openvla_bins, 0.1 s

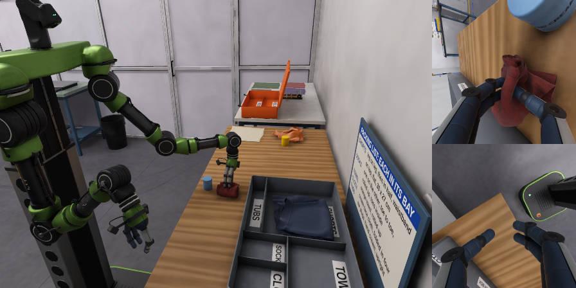R -238 322 888, 5 91 42, -79 -23 58, 30, tips 0 -24 145, 12 23 147, -12 23 146. L 60 210 1422, -19 91 -37, 22 41 89, 8, tips 0 20 143, 12 -5 148, -12 -4 147. Base. Camera 849, -5 -90 -42

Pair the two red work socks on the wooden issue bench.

128 128 128 128 128 128 61 128 128 128 128 128 128 128 128 128 128 128 129 124 128 129 0 128 128 128 128 128 128 128 128 128 128 128 128
